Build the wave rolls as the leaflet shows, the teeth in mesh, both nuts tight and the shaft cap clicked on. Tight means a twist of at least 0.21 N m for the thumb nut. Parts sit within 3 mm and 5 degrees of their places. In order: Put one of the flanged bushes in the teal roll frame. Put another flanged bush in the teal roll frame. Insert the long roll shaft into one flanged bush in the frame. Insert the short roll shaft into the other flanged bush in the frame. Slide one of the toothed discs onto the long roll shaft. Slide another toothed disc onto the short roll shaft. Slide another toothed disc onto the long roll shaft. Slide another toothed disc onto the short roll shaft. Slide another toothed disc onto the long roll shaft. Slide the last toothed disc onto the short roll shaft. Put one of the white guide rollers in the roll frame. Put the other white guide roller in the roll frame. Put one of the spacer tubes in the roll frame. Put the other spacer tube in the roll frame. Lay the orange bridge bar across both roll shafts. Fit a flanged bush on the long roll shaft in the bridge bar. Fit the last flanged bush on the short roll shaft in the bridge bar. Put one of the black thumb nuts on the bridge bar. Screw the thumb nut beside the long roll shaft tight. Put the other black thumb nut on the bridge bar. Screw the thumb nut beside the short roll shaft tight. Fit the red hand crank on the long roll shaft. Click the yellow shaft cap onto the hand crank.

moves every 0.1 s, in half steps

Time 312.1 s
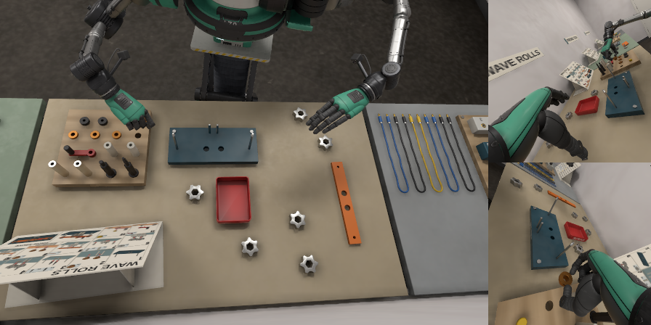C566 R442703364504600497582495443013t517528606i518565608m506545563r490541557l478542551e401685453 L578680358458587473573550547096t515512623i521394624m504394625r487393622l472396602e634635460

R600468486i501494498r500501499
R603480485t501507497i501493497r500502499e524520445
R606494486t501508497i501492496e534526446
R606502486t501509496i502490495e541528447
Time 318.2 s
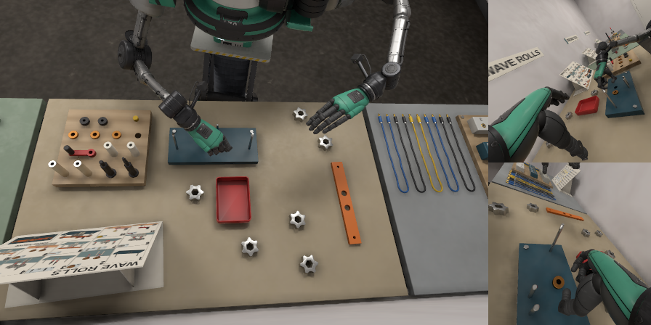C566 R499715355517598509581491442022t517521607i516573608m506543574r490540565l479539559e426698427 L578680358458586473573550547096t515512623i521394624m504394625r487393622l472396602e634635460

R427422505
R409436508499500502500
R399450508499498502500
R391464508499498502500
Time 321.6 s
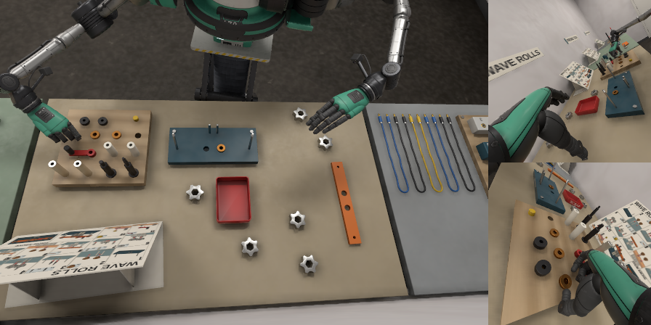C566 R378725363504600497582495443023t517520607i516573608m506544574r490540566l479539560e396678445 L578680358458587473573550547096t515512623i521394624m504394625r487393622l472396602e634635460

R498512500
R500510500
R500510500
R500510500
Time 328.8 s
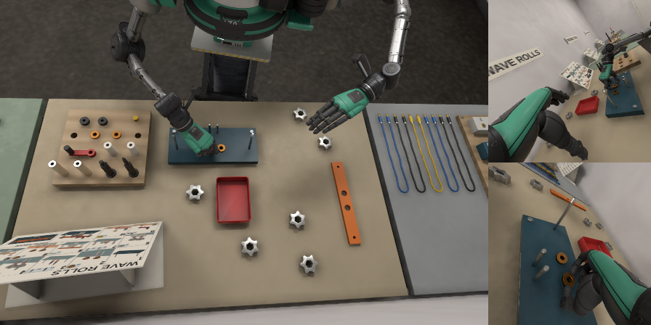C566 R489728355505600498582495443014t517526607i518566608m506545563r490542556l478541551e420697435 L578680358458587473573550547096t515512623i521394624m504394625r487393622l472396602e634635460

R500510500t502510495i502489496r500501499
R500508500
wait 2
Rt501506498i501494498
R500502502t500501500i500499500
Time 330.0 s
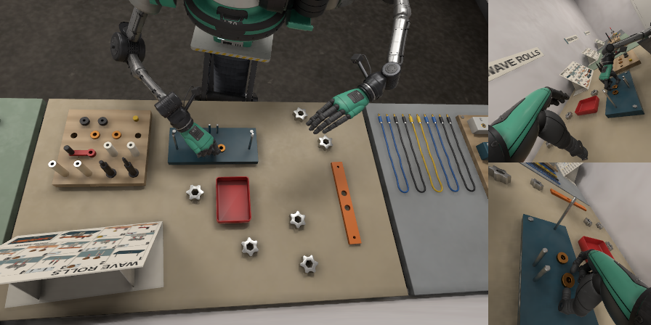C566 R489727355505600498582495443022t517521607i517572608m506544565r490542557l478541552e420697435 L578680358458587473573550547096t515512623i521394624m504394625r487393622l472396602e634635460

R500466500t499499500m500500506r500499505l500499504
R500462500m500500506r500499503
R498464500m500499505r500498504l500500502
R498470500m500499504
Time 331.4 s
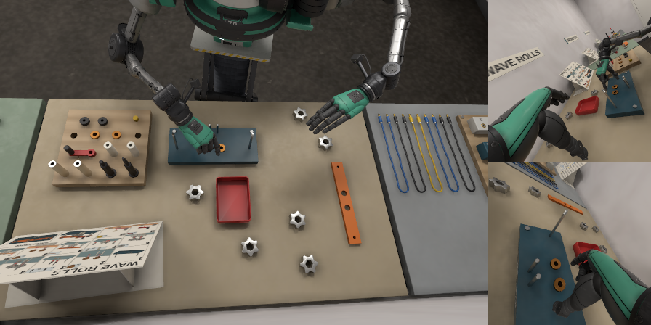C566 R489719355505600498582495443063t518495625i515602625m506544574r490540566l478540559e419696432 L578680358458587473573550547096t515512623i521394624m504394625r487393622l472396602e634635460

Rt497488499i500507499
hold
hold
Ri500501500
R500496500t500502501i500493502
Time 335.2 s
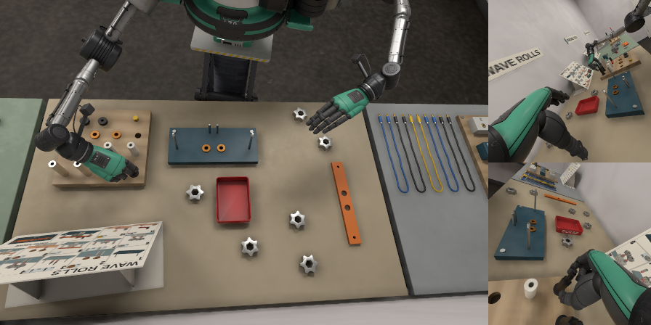C566 R432710330512597523589500454023t515520625i515573626m506543574r490540566l478539559e410675408 L578680358458587473573550547096t515512623i521394624m504394625r487393622l472396602e634635460

R500500500
hold
Rt500504500i500496500
R500500500t500506500i500494500
Rt500506500
Rt500506500i500494500
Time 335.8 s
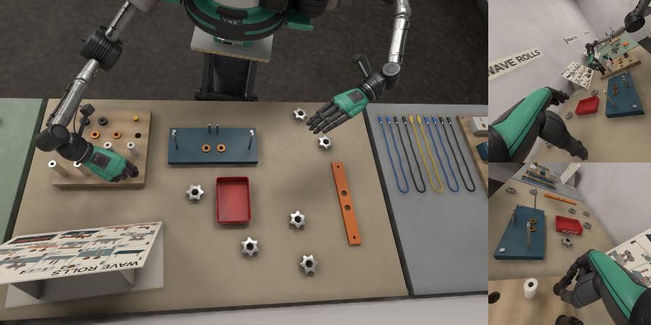C566 R432710330512597523589500454016t515525625i516568626m506543574r490540566l478539559e410675408 L578680358458587473573550547096t515512623i521394624m504394625r487393622l472396602e634635460

Rt500505500i500494500
Rt500505500i500494500
Rt499505500i500493500
R500500500t500505500i500498500
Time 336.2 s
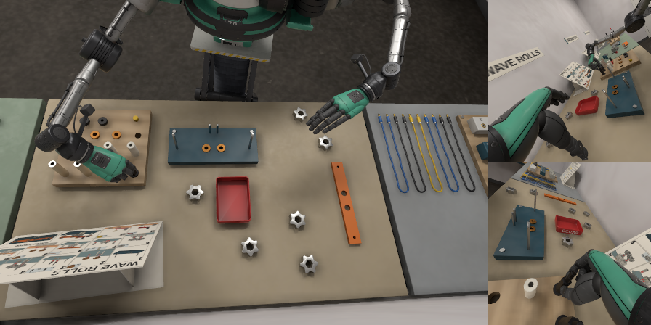C566 R432710330512597523589500454008t515530625i515562626m506543574r490540566l478539559e410675408 L578680358458587473573550547096t515512623i521394624m504394625r487393622l472396602e634635460

Rt500507498i501492497m500500499r500500499
Rt501514495i502485494m500500497r500500497l501501498
Rt502519493i504480492
Ri503481493m500500497r500500497l501501497
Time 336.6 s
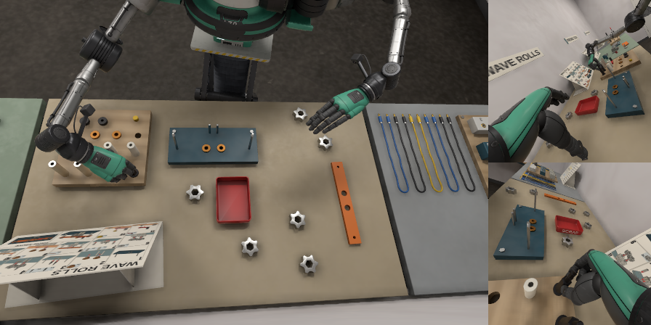C566 R432710330512597523589500454006t515531624i516561625m506544572r490540564l479540557e410675408 L578680358458587473573550547096t515512623i521394624m504394625r487393622l472396602e634635460

Ri503481493m500500497r500500497
Rm500500497r500500497l500500498
Rm500500497r500500497l500500498
R500496500
R500480502m500500497r500501497l500501498
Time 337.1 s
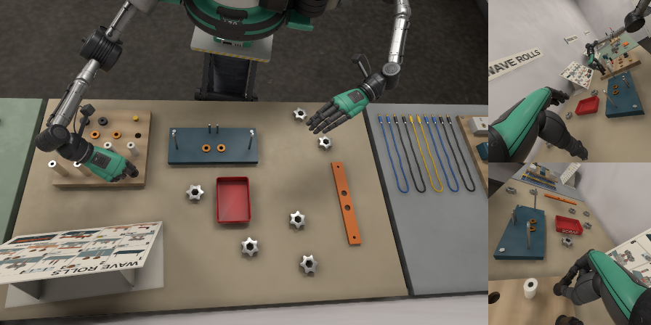C566 R432710330512597523589500454006t515531624i515561625m507544568r490540560l479540554e410675408 L578680358458587473573550547096t515512623i521394624m504394625r487393622l472396602e634635460

R505460503
R523446511m500500497r500501497l500501498
R548442519
R575452529m500500497r500501498l500501498
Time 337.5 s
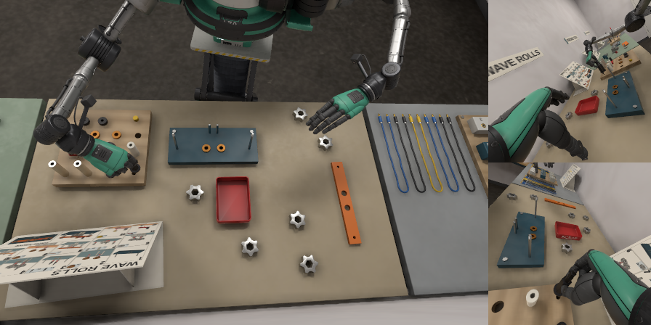C566 R437701332512597523589500454006t515531624i515561625m507544565r490541557l478541552e409674409 L578680358458587473573550547096t515512623i521394624m504394625r487393622l472396602e634635460

R593466535
R602480537
R604486538502502500500m500501499r499501499
R604490538
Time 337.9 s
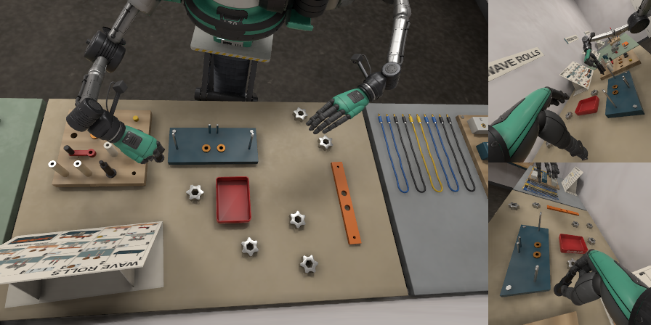C566 R457696339511597523589501454006t515531624i515561625m507544563r490542556l478542551e412679412 L578680358458587473573550547096t515512623i521394624m504394625r487393622l472396602e634635460

R604492538500502498500
R604496538
R602500539
R602504539
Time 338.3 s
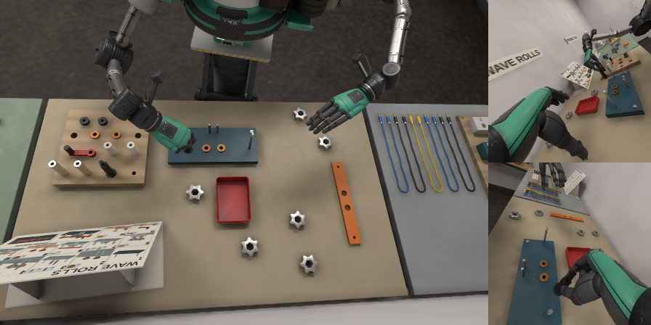C566 R479695347512597522588500453006t515532624i515561625m507545562r490542556l478542551e417684412 L578680358458587473573550547096t515512623i521394624m504394625r487393622l472396602e634635460

R600508537500502500500
R591514533
R575520529
R552522518
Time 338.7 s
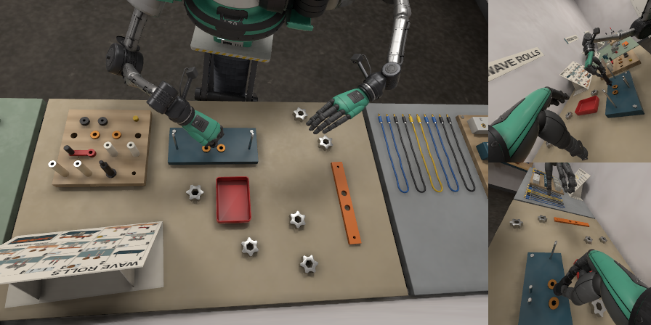C566 R498698354512597522588500452006t515532624i515561625m507545562r490542556l478542551e424689412 L578680358458587473573550547096t515512623i521394624m504394625r487393622l472396602e634635460

R530522511
R514514505
hold
hold
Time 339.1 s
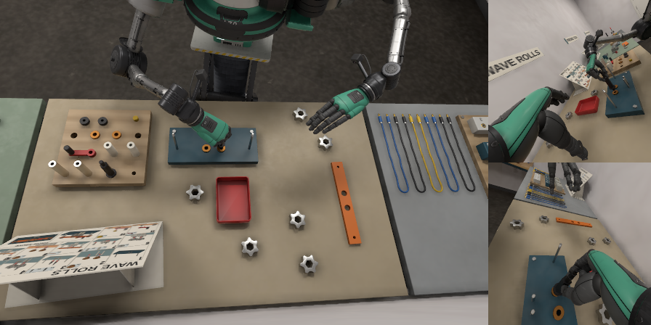C566 R502702356512597522588500452006t515532624i515561625m507545562r490542556l478542551e426690412 L578680358458587473573550547096t515512623i521394624m504394625r487393622l472396602e634635460

hold
hold
hold
hold
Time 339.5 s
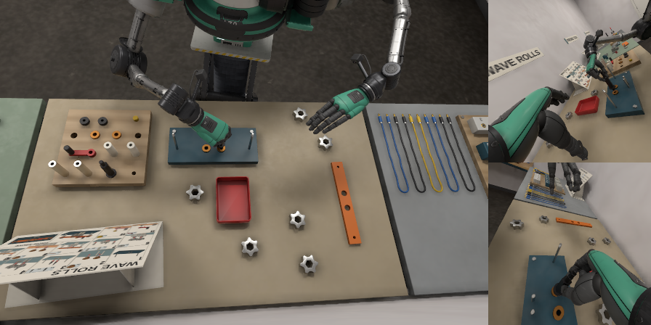C566 R502702356512597522588500452006t515532624i515561625m507545562r490542556l478542551e426690412 L578680358458587473573550547096t515512623i521394624m504394625r487393622l472396602e634635460

R500500500
R502504500502498500500
R502506500501498498500
R502506500
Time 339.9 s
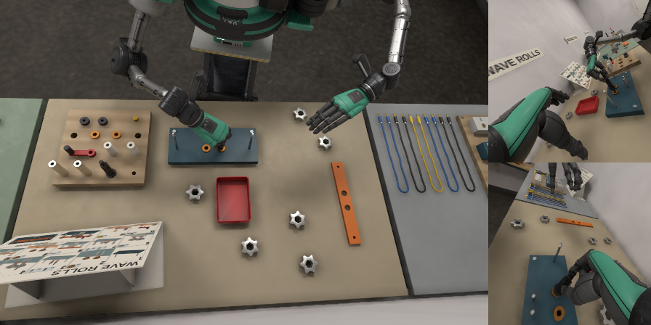C566 R502703356512596523588500453006t515532624i515561625m507545562r490542556l478542551e426690413 L578680358458587473573550547096t515512623i521394624m504394625r487393622l472396602e634635460

R502506500
R502506500500498500500
R500504500
R500504500
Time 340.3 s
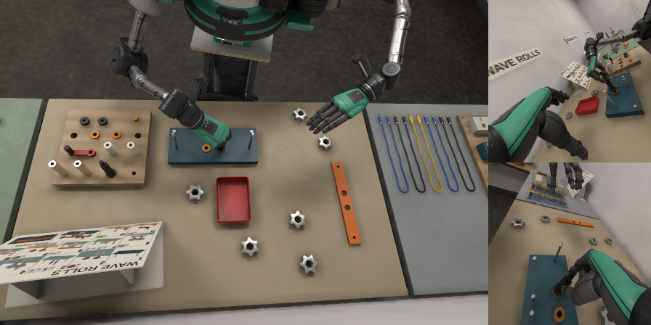C566 R502704355513596523589499454006t515532624i515561625m507545562r490542556l478542551e426691413 L578680358458587473573550547096t515512623i521394624m504394625r487393622l472396602e634635460

R500504500
R500506502
R499506502
R498508500
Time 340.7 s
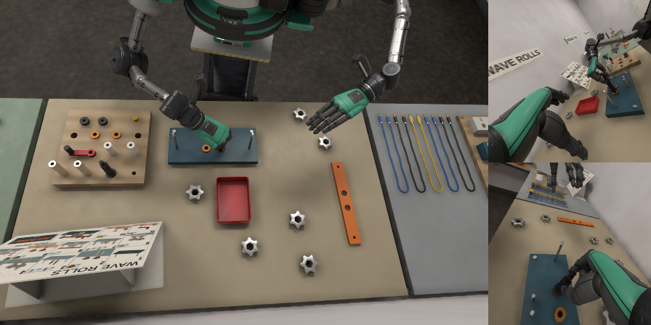C566 R502706356513596523589499454006t515532624i515561625m507545562r490542556l478542551e426691414 L578680358458587473573550547096t515512623i521394624m504394625r487393622l472396602e634635460

R500508500
R500510500
R500508500
R500508500
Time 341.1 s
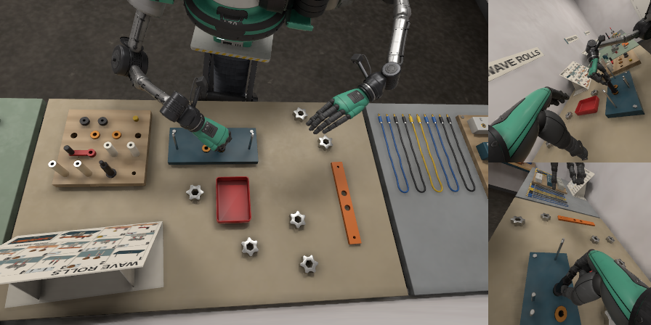C566 R502708355513596523589499454006t515532624i515561625m507545562r490542556l478542551e426692414 L578680358458587473573550547096t515512623i521394624m504394625r487393622l472396602e634635460

R500506500
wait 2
Rt501510497i501490497
Rt500499500i500499500
Ri500501500
Rt500499500i500502500
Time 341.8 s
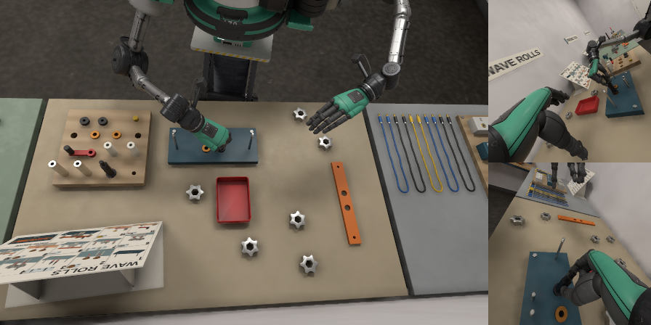C566 R502709355513596523589499454009t515530625i515563626m507545562r490542556l478542551e426692415 L578680358458587473573550547096t515512623i521394624m504394625r487393622l472396602e634635460

Rt500499500i500502500
Rt500497500i500502500
R500498500t500492500i500507500m500499504r500500503l500499503
Rt500494500r500499503
Rm500499509r500498507l501498506
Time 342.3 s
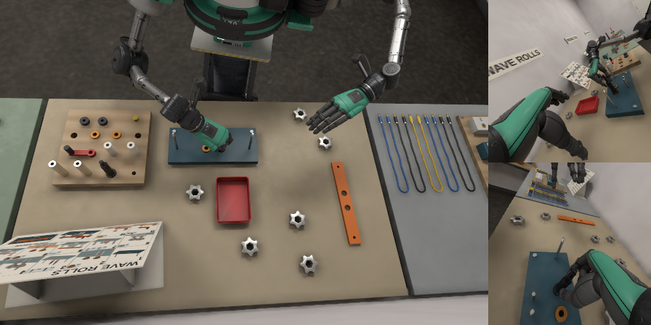C566 R502709355513596523589499454018t515523625i515569626m507544565r490542558l478541553e426692415 L578680358458587473573550547096t515512623i521394624m504394625r487393622l472396602e634635460

Rm500499507r500500504l501499503
R500496500i500501500m499500506r500499503l500500503
R500478500t500497500i500503500r500500502l500500502
R500456502m500500502
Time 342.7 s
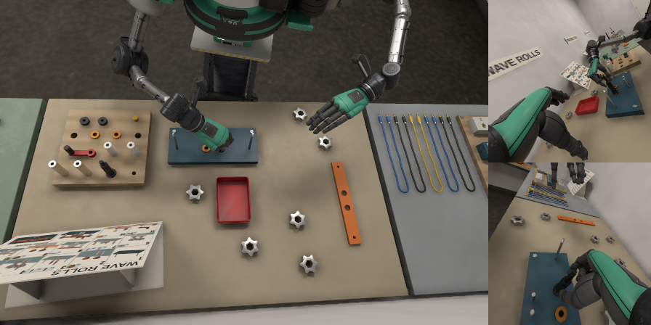C566 R502707355513596523589499454020t515522624i515572626m506543573r490541563l478540557e426691414 L578680358458587473573550547096t515512623i521394624m504394625r487393622l472396602e634635460

R500430502t500498500r500500502
R494414499m500500501r500500502l501500501
R471412493498500500500
R442428483r500500502
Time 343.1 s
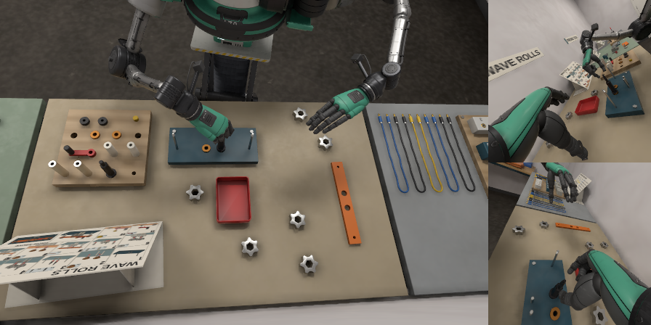C566 R500691355513597522589499454023t515520624i515573626m506543574r490541565l479540559e425687408 L578680358458586473573550547096t515512623i521394624m504394625r487393622l472396602e634635460

R414454476499500502500l500499501
R396476470497500503500
R387490468
R387496468497498503500
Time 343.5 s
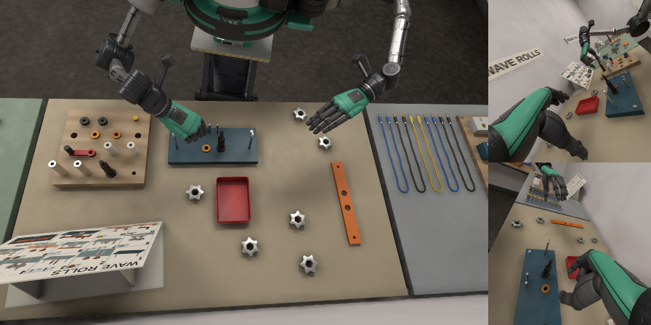C566 R480684349512597520589499454023t515520624i515573626m506543574r490541566l478539560e417682409 L578680358458586473573550547096t515512623i521394624m504394625r487393622l472396602e634635460

R389500467497498503500
R389502467497500503500
R387504468497500503500
R387508468497500503500
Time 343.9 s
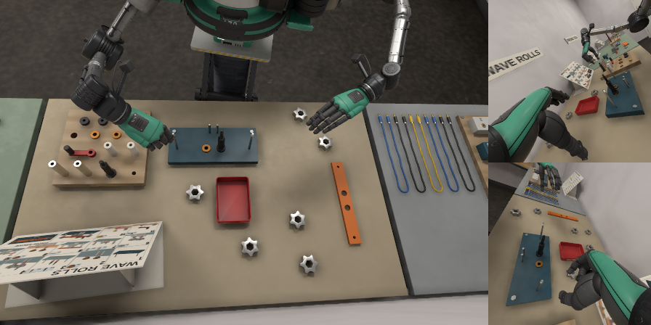C566 R457685342510598518589499454023t515520624i515573626m506543574r490541566l478539560e409677412 L578680358458586473573550547096t515512623i521394624m504394625r487393622l472396602e634635460

R389512467497500503500
R389514467495500503500
R389516467495498503500
R392520471495498503500
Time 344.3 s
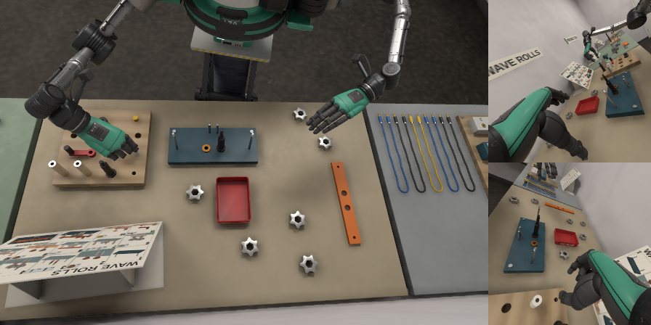C566 R433688335508599515589499455023t515520624i515573626m506543574r490541566l478539560e405672412 L578680358458586473573550547096t515512623i521394624m504394625r487393622l472396602e634635460

R405526474
R420530476497500505500
R444532483
R467528490
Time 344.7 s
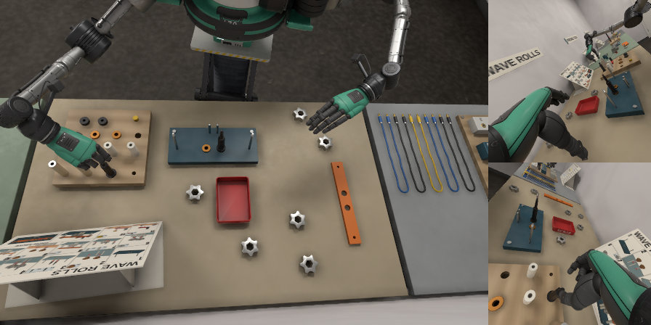C566 R416694331507599513589500455023t515520624i515573626m506543574r490541566l478539560e404668410 L578680358458587473573550547096t515512623i521394624m504394625r487393622l472396602e634635460

R486518495
hold
hold
hold
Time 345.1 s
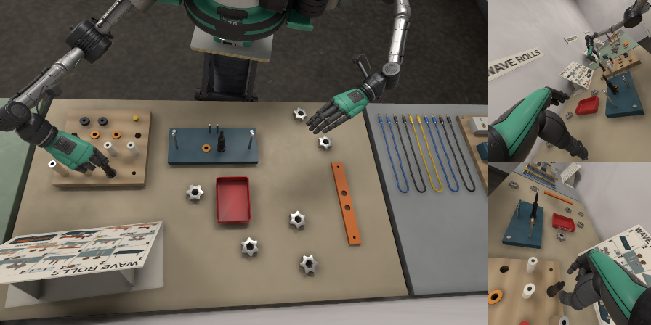C566 R414696330506599513589500455023t515520624i515573626m506543574r490541566l478539560e404668410 L578680358458587473573550547096t515512623i521394624m504394625r487393622l472396602e634635460

hold
R500516500500502500500
R502534500
R502548500
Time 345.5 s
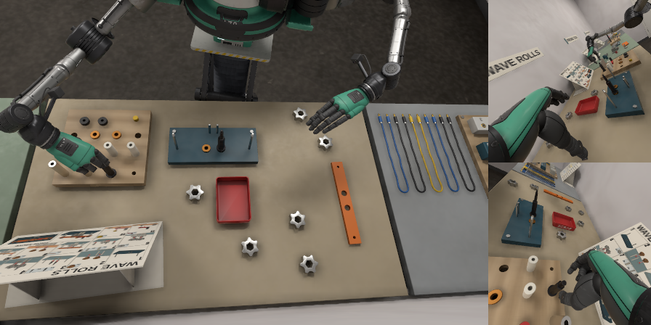C566 R414700330506599513589500454023t515520624i515573626m506543574r490541566l478539560e404669410 L578680358458587473573550547096t515512623i521394624m504394625r487393622l472396602e634635460

R502552500
R502546500498502500500
R500534500
R500518500
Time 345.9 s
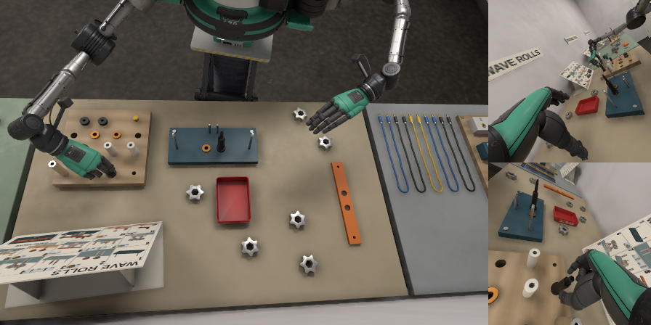C566 R415709330506599512589500454023t515520624i515573626m506543574r490541566l478539560e405672412 L578680358458587473573550547096t515512623i521394624m504394625r487393622l472396602e634635460

R500506500
hold
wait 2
R500500500t500503500i499496500
R500502500t500505500i499494500
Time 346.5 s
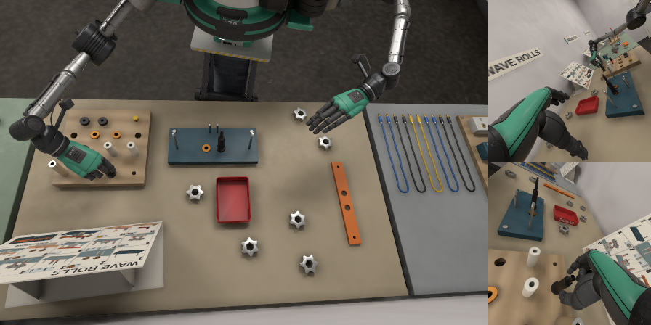C566 R415710330506599512589500454022t515521624i515573626m506543574r490541566l478539560e405672412 L578680358458587473573550547096t515512623i521394624m504394625r487393622l472396602e634635460

Rt500505500i500493500
Rt500505500i500493500
Rt500505500i500493500
Rt500504500i500493500
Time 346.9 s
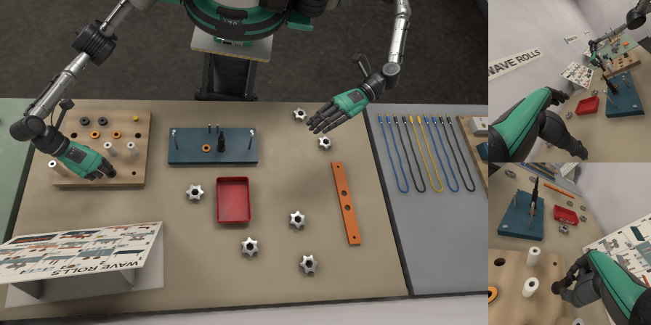C566 R415710330506599512589500454012t515527624i515564626m506543574r490541566l478539560e405673412 L578680358458587473573550547096t515512623i521394624m504394625r487393622l472396602e634635460

Rt500505500i501492500
Rt500504500i500497499
Rt500503499i501494498
Rt501510497i502487496m500500498r500500498l501501498
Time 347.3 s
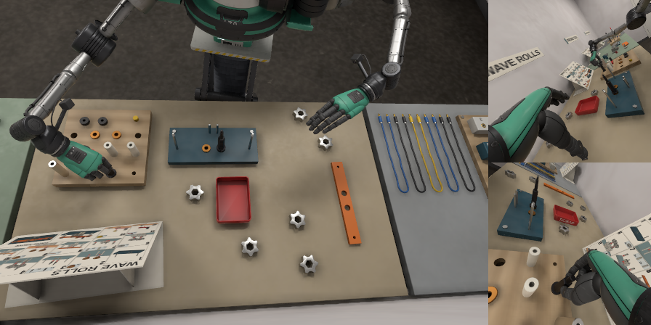C566 R415710330506599512589500454008t515530625i515561626m506544574r490541566l478539560e406673412 L578680358458587473573550547096t515512623i521394624m504394625r487393622l472396602e634635460

Rt501516494i503481493m500500497r500500497
Rt502519494i504480493m500500497l501500497
Rt502519494m500500497r500500497l501500497
Rt502519494i503480492m500500497r500500497
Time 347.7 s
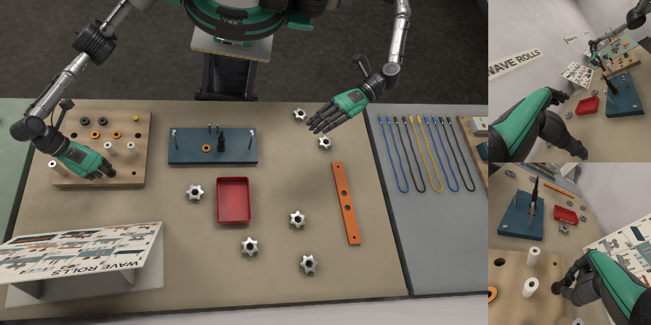C566 R415710330506599512589500454006t515530624i518559626m506544571r490540563l479539557e406673412 L578680358458587473573550547096t515512623i521394624m504394625r487393622l472396602e634635460

Rm500500497r500500497l500500498
Rt503519494m500500497r500500497l500500498
R498488500
R498470500m500500497r500501497l500501498
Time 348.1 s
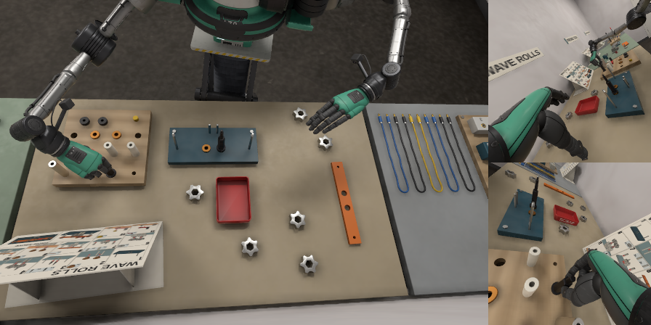C566 R415710330506599512589500454007t515530624i516559626m506544567r490540560l479540554e405672412 L578680358458587473573550547096t515512623i521394624m504394625r487393622l472396602e634635460

R512452497500502500500
R535444491500506500500m500500497r500501498l500501498
R563448487500514500500
R587458487500520500500i503481493m500501498r500501498l500501499
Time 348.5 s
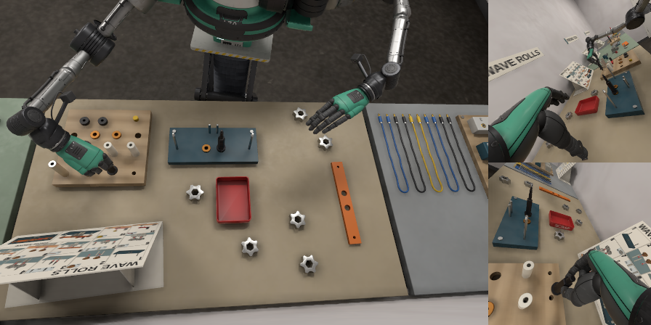C566 R421700328506599512586500449007t515530624i516559626m506544564r490541557l478541552e406672411 L578680358458587473573550547096t515512623i521394624m504394625r487393622l472396602e634635460

R601472492502522500500
R607482501500522500500
R606488511500522498500
R605492524500522498500
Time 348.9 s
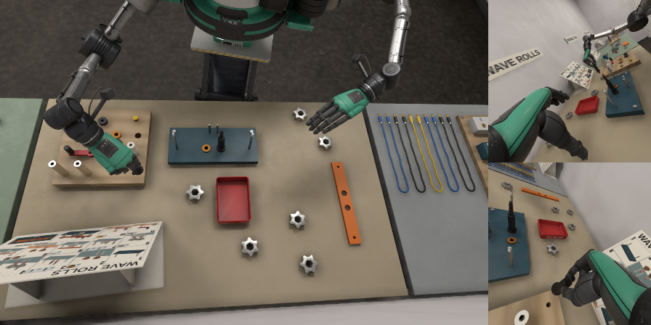C566 R443696328508599511577501436007t515530624i516559626m506545563r490542556l478542551e409677412 L578680358458587473573550547096t515512623i521394624m504394625r487393622l472396602e634635460

R603494533500522500500
R600496539500522500500
R598500546501522498500
R593504553501520498500
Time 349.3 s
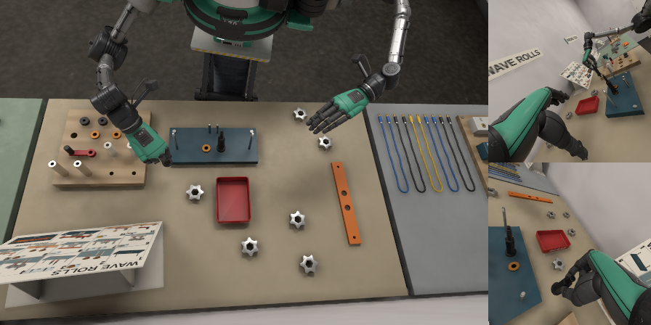C566 R464695335510599509566501425007t515530624i516559626m506545563r490542556l478542551e412683416 L578680358458587473573550547096t515512623i521394624m504394625r487393622l472396602e634635460

R590508558500518500500
R586508563500518500500
R577512561500516500500
R565516556502514500500
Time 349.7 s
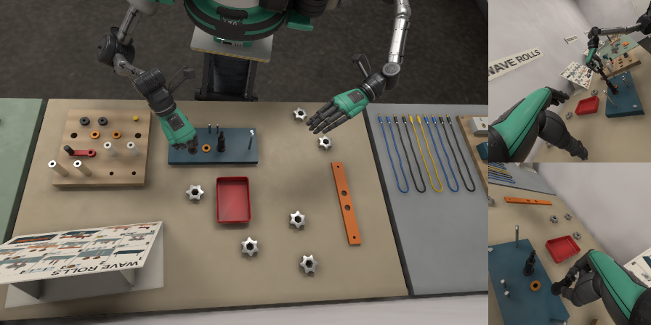C566 R481697348511599508555500417007t515530624i516559626m506545563r490542556l478542551e415689421 L578680358458587473573550547096t515512623i521394624m504394625r487393622l472396602e634635460

R550518543502510500500
R532520529502506500500
R516518517
R506508507500502500500
